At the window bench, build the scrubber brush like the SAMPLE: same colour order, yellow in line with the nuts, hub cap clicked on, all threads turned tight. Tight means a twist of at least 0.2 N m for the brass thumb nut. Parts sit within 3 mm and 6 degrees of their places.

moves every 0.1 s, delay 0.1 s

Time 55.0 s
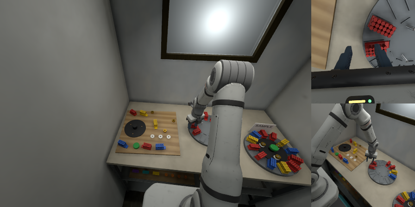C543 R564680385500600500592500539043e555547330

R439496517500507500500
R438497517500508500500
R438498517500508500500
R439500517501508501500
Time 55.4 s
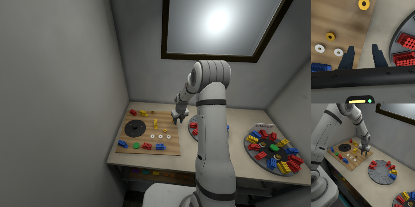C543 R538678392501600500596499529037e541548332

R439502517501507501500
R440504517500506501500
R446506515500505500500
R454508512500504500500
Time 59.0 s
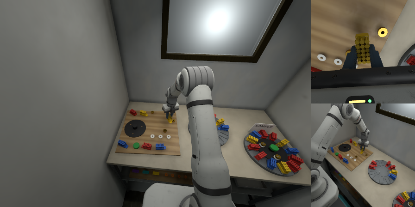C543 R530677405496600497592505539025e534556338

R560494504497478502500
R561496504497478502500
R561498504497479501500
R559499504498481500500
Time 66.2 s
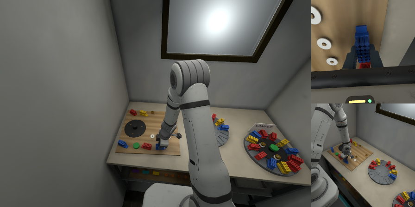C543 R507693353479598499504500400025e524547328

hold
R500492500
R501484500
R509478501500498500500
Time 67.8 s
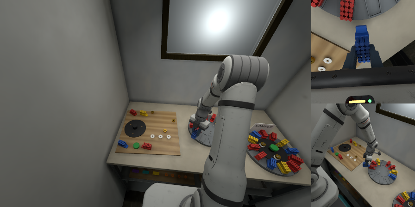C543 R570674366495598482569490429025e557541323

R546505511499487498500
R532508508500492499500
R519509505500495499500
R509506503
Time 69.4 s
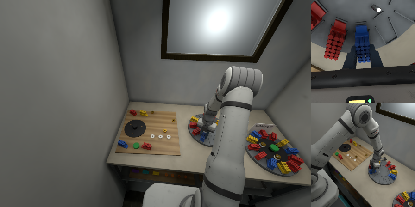C543 R585689369501598481581488443025e567554332

R501504499502500511500
R501502499500500504512
R501500499
R501499499500500500500
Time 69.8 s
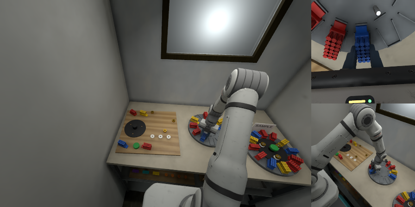C543 R586691369489598483582499442025e572555332

R501499500
hold
hold
hold
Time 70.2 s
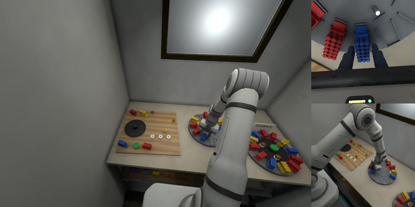C543 R586690369489598483582499442037e572555332

hold
R500491500
R499483500
R494480498500498500500
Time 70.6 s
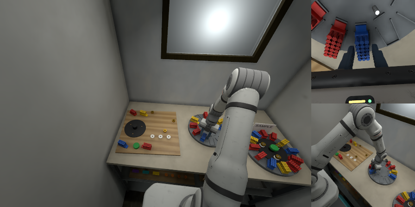C543 R586688369489598484582499442037e572555331

R486483497500495500500
R472486495501489500500
R458488493502482499500
R447491491502475499500
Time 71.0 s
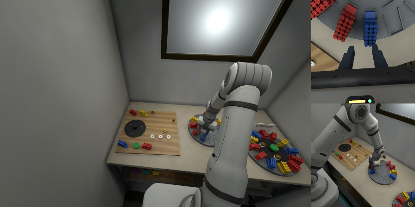C543 R577681368491598484588500452037e566548328

R441493490503469499500
R442495490503466500500
R444496491503465500500
R447498492504464501500
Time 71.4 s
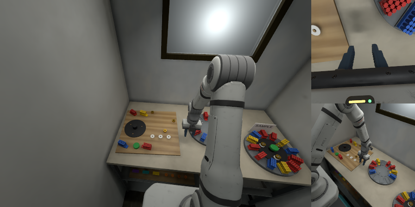C543 R553679364500599486600499496037e550542325

R448499492504464502500
R449499492503465502500
R449499493503465502500
R447500493503465502500
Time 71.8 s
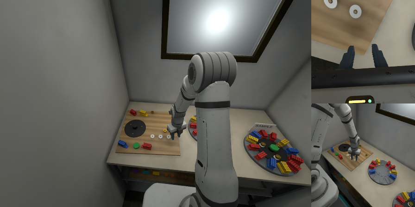C543 R531678360505600492588500548037e535538321

R445501492503465503500
R442502491502465504500
R440504491502466504500
R442506491501472503500
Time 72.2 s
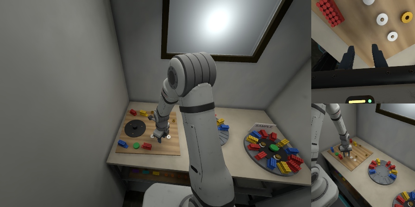C543 R507679357503600498552500585037e521538317

R449507492501478502500
R463509494500486502500
R477509497500492502500
R490506499
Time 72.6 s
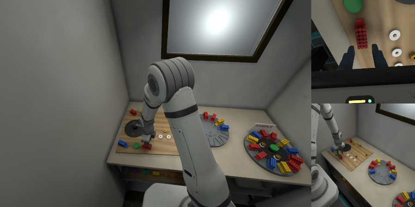C543 R488682354501600500525500597037e509541316

R497502500
hold
hold
R500509500
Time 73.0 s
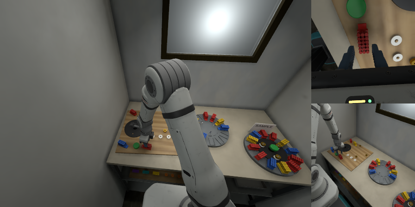C543 R486683354500600500524500597037e507542316

R500517500
R500519500
R500517500
R500513500
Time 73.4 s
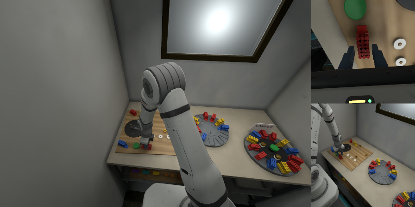C543 R486690353500600500524500597037e505546320

R500508500500500500482
R500504500
R500502500
hold
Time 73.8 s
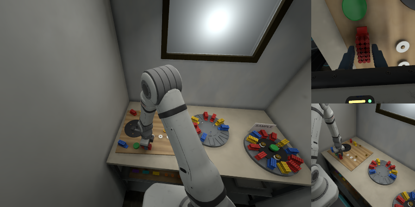C543 R486693354500600500524500597032e504549322

hold
hold
hold
R500500500500500500492
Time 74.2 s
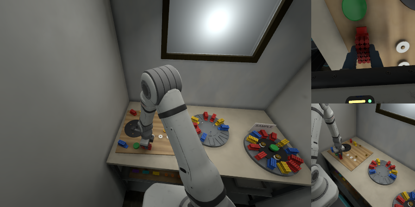C543 R486693354500600500524500597025e504549322

hold
hold
R500492500
R502484500
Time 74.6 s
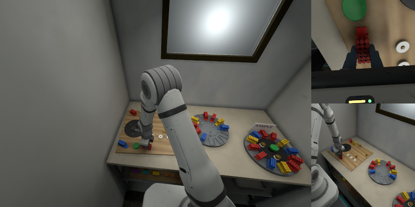C543 R486693354500600500524500597025e504549322

R511480501500501500500
R523480503
R538481507499502500500
R550483508499503501500
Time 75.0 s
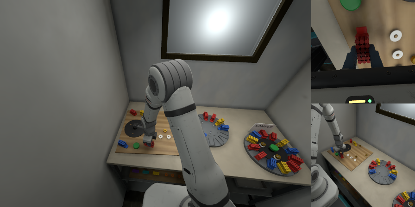C543 R493685355500600500525500597025e509543319

R558486509499504501500
R562489510499504500500
R563490510499504500500
R563492510499505501500
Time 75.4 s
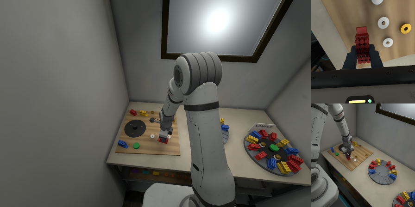C543 R517679359498600498530502595025e525538319

R563493510498506501500
R563494510498506500500
R563495510499506500500
R563496511499506501500
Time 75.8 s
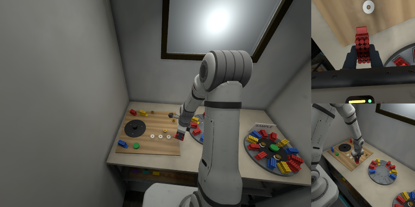C543 R544676363496600496538505592025e542537319

R564497511498506501500
R564497511498506501500
R563498511499505501500
R563498510499505501500
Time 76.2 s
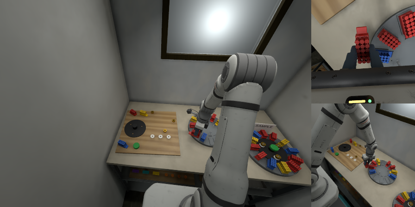C543 R571675367493600494546508588025e558539320

R564499511499506500500
R564500511499505500500
R563501511499504501500
R562502510499504501500
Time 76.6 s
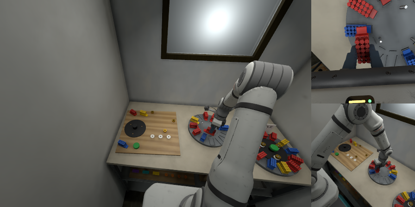C543 R598674372491599494552510585025e573545321

R556504509499504500500
R548505508499503500500
R534507506
R522508504500501500500
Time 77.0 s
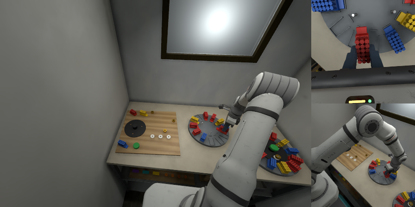C543 R621676376489599492556513582025e586555324

R510505502
hold
hold
hold
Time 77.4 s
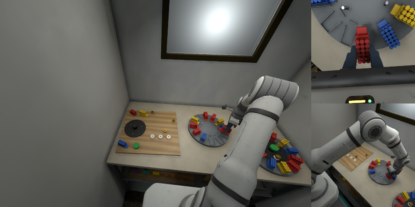C543 R625678376489599493557512581025e590559325

R499509500
R500518499
R501523500
R504522500501500500500
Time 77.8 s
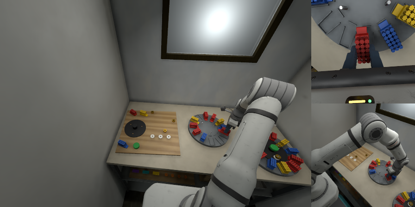C543 R625683376489599492557513581025e590561326

R508517501
R511511502501500499500
R506508500504500494500
R500505499507500488500
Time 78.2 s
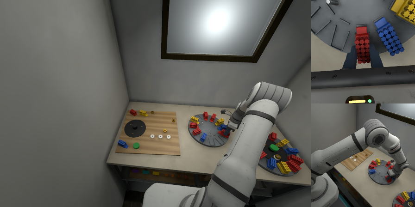C543 R628690377489599493557512581025e593566328

R499502499506500490500
R500501500502500497512
R500500500
R499499500
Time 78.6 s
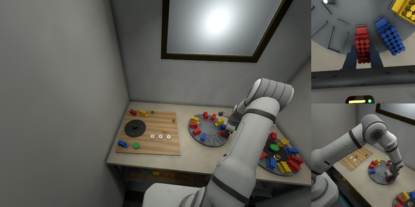C543 R627690376500600500557500582029e591562327

hold
hold
hold
hold
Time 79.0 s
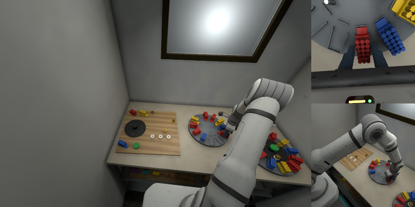C543 R627690376500600500557500582037e591562327

R500500500
hold
hold
R500491500
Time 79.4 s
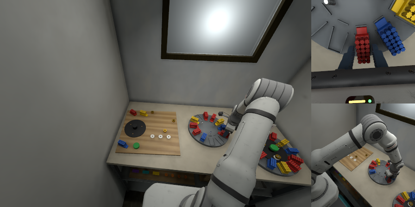C543 R627690376500600500557500582037e591562327

R499483500
R493481502500502500500
R485484505500505500500
R471488510500510500500
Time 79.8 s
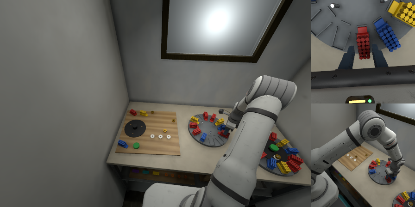C543 R625684377500600500559500581037e589559325

R457490515500515500500
R445492519500522500500
R439493522500527500500
R437495522500531500500
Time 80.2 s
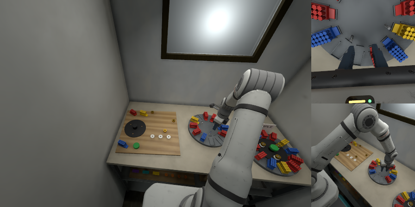C543 R606680384500600500578500562037e578554327

R438496522500534500500
R439497521500535500500
R440497521500536501500
R443498520500537501500
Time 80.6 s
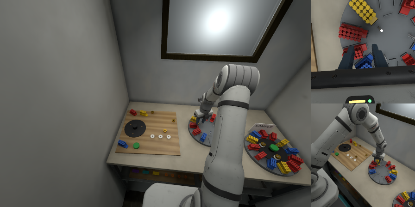C543 R579679393501600500598499518037e563552332

R445499520500537501500
R446499519500536500500
R446499519501536500500
R446499519501537500500
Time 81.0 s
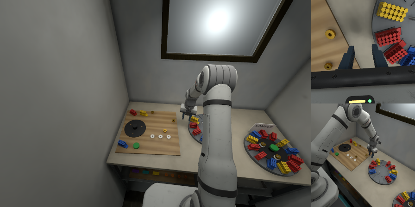C543 R555678402501600500594499465037e550553336

R446500519500537501500
R446500519500536501500
R445500519500536500500
R444501520501537500500
